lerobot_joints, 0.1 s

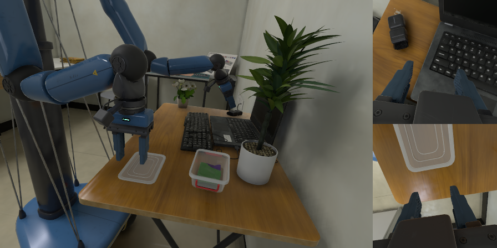R joints 5 3 109 0 -112 -100, 444 -243 849, 0 0 -100, 100 10 0, 50. L joints 8 25 77 -18 -74 11, 668 368 869, 40 35 -84, 37 -91 -20, 70. Torso joints 684. Base. Camera 652 -623 1116, -18 91 -38, 97 23 9
{"right_j1.pos": 4.5, "right_j2.pos": 2.9, "right_j3.pos": 108.9, "right_j4.pos": 0.3, "right_j5.pos": -111.8, "right_j6.pos": -100.1, "right_grip.pos": 53, "left_j1.pos": 8.4, "left_j2.pos": 24.5, "left_j3.pos": 76.5, "left_j4.pos": -17.6, "left_j5.pos": -73.6, "left_j6.pos": 11.3, "left_grip.pos": 75, "t1.pos": 684.2, "forward.pos": 0.0, "left.pos": 0.0, "turn_left.pos": 0.0}

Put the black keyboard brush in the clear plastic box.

{"right_j1.pos": 4.5, "right_j2.pos": 2.9, "right_j3.pos": 109.0, "right_j4.pos": 0.2, "right_j5.pos": -111.8, "right_j6.pos": -100.1, "right_grip.pos": 53, "left_j1.pos": 11.9, "left_j2.pos": 26.2, "left_j3.pos": 73.4, "left_j4.pos": -18.7, "left_j5.pos": -70.1, "left_j6.pos": 17.7, "left_grip.pos": 75, "t1.pos": 684.2, "forward.pos": 0.0, "left.pos": -0.1, "turn_left.pos": 0.0}
